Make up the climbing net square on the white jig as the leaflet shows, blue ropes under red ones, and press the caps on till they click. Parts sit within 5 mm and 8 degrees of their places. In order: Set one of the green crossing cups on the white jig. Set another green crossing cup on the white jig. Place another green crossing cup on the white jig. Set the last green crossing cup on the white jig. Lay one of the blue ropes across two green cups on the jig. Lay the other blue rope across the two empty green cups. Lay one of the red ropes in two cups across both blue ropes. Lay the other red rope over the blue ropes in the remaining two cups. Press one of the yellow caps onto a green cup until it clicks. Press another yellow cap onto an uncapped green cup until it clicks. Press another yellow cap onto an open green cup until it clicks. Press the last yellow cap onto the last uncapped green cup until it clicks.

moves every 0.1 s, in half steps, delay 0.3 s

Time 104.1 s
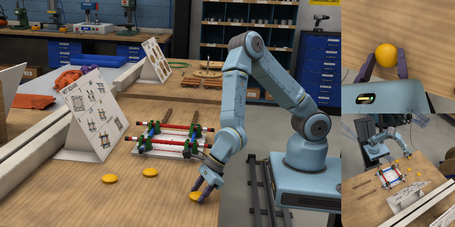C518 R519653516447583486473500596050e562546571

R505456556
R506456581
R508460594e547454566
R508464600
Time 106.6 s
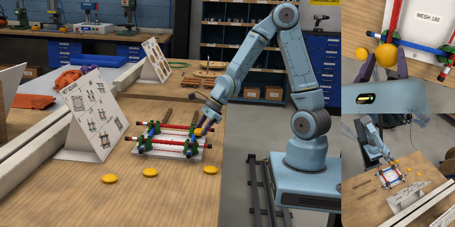C518 R527629596447583486473499596050e603523616

R477514493
R479516497
R483516497
R489516496
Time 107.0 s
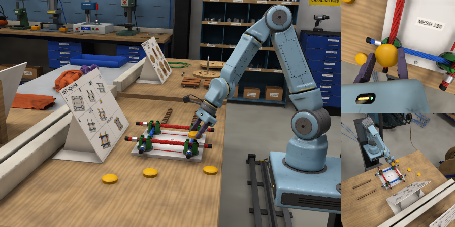C518 R521632595447583486473499596050e597525616

R495516498
R500516500
R500516500
R498518501
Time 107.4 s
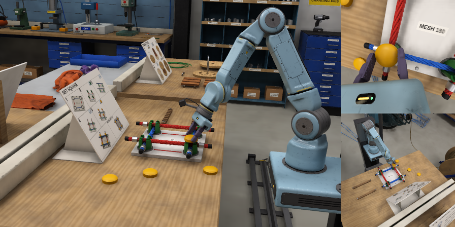C518 R518636594447583486473499596050e592528618

R497518499500500500500
R496520500
hold
hold
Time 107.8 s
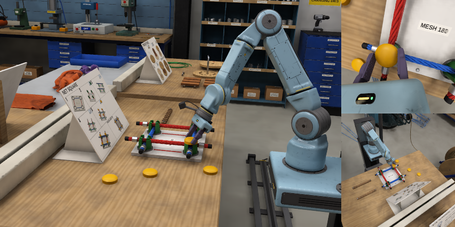C518 R518638594446583485473500596050e590530622

R498506501
R500498500
hold
hold
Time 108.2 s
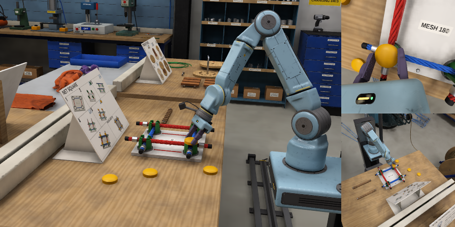C518 R518639594446583484473501596050e589531623

hold
R498498501500500500513
hold
R500500500
hold
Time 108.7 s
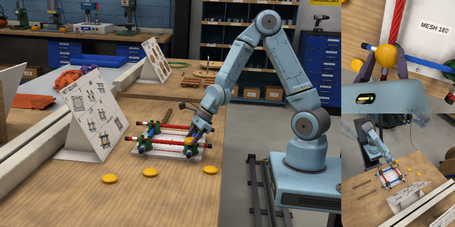C518 R518638594447583485473500596050e590531622

R501502502
R499500503
R498492505
R498476505
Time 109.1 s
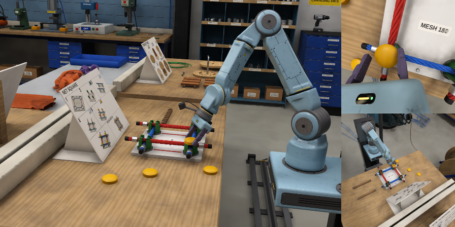C518 R518638594447583485473500596064e590531622

R504462498500498500500
R511454486500496500500
R525462464502488499500
R545478436501476497500
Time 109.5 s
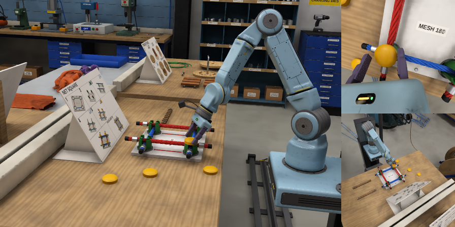C518 R518636595447583485473500596064e592529620

R555502420501468497500
R557522419501466497500
R550540425501466497500
R541552438501470497500
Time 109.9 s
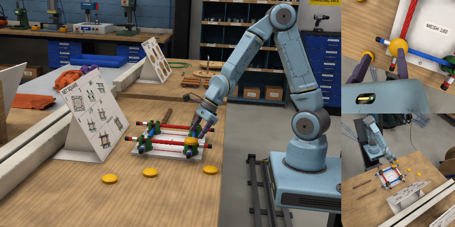C518 R523628587449584481464499593064e600523610

R530548457499478498500
R516532474499488498500
R508518489
hold
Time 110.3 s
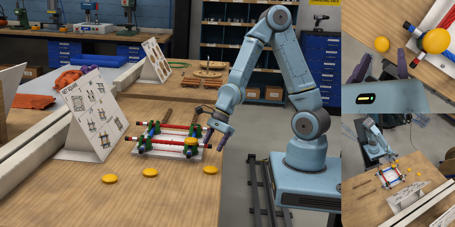C518 R534636571457585470442499582064e594527616

hold
hold
R500500500
hold
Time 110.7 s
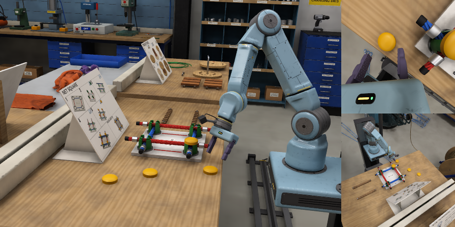C518 R536641567459585468438500578064e588531619

hold
R494516492
R488532484
R481546478
R482548477
R486540480
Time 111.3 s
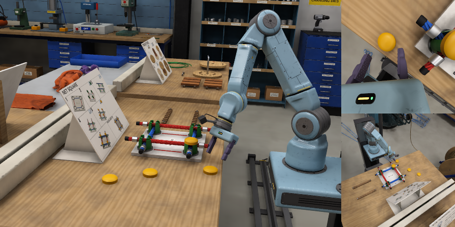C518 R536642567459585468438500578064e586532620

R492524488
R497510495
hold
hold
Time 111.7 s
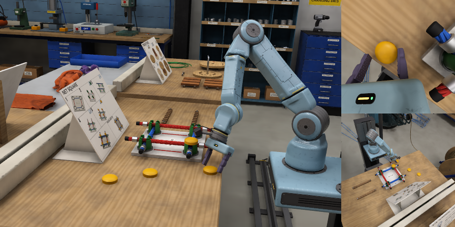C518 R532652562459585468438500578064e573542622

hold
hold
R500500500500500500478
hold
hold
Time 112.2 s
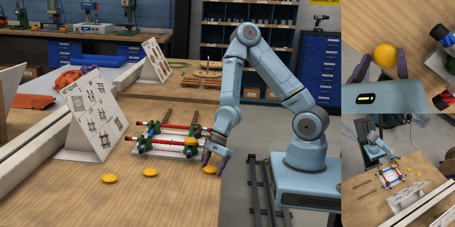C518 R532653561459585468438500578064e571543622

hold
R500500500
hold
R500492500
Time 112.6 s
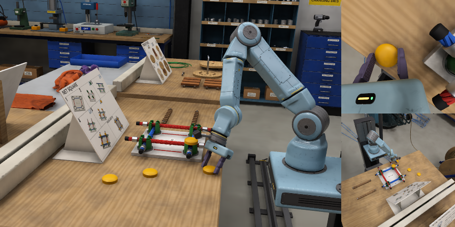C518 R532653561459585468438500578051e571543622

R501478502
R502456517500504500500
R502436541500512500500
R504430564500522500500
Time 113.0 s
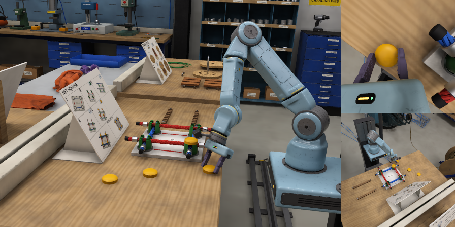C518 R532652561459585468438500578050e571543621

R504438582500530500500
R502450592500532500500
R505460598500534500500
R505466602500534500500
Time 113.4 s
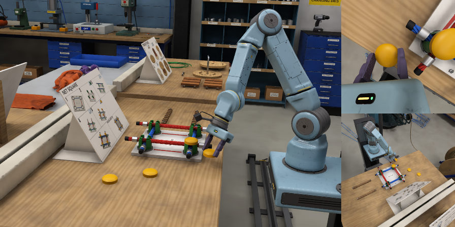C518 R533638572455585473448500585050e588530618

R506472604502534499500
R505478607502534499500
R507484606500534500500
R507492607500534500500
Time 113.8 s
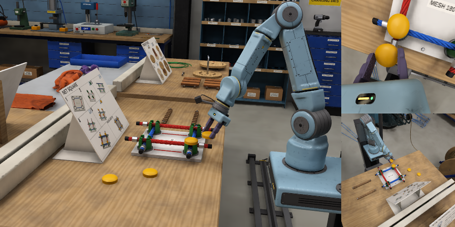C518 R534630594450585484471500596050e606522615

R508498609500534500500
R507504601500530500500
R506512595502526499500
R505514575502518499500
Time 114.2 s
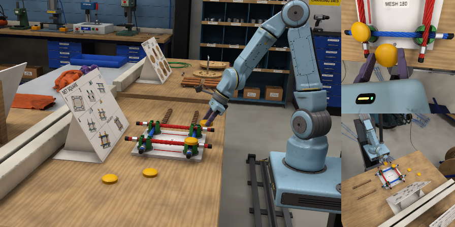C518 R536627618448585498496500600050e613520613

R504512545
R502506523501502502500
hold
hold
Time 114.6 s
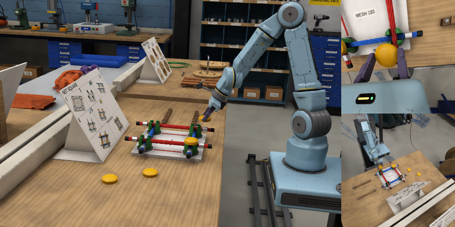C518 R537629636449585507513500599050e612521618

hold
R500500500
hold
hold
